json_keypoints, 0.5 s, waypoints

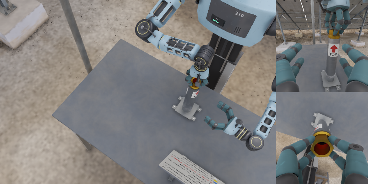R 314 2 333, 0 0 -100, 38 -93 0, 26, tips 19 -21 131, 19 21 131, -19 21 131, -19 -20 130. L 394 152 304, -13 -99 0, -99 13 0, 85, tips 18 50 131, 19 -51 131, -19 -51 131, -19 50 131. Base. Camera 975 172 1477, -35 -29 -89, -59 81 -3
{"right": {"points": [314.6, 1.8, 452.6, 305.3, 23.2, 332.6, 322.7, -19.4, 332.5], "thumb": [18.9, -21.4, 130.6], "index": [18.6, 20.8, 130.6], "middle": [-18.6, 20.6, 130.5], "ring": [-18.6, -19.9, 130.4]}, "left": {"points": [409.3, 271.1, 304.0, 341.7, 159.0, 304.0, 445.6, 145.3, 304.0], "thumb": [18.4, 50.4, 131.0], "index": [18.6, -50.6, 131.0], "middle": [-18.6, -50.6, 131.0], "ring": [-18.6, 50.1, 131.1]}, "base": [0.0, 0.0, 0.000]}

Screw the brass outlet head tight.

{"right": {"points": [314.7, 2.3, 453.3, 310.2, 17.2, 333.3, 318.4, -12.8, 333.3], "thumb": [18.9, -15.9, 129.1], "index": [18.6, 13.3, 128.6], "middle": [-18.6, 13.1, 128.5], "ring": [-18.6, -13.4, 128.4]}, "left": {"points": [409.6, 271.2, 303.7, 342.0, 159.1, 303.7, 445.9, 145.4, 303.9], "thumb": [18.4, 50.3, 131.0], "index": [18.6, -50.8, 130.6], "middle": [-18.6, -51.2, 131.6], "ring": [-18.6, 50.5, 131.1]}, "base": [0.0, 0.1, 0.000]}
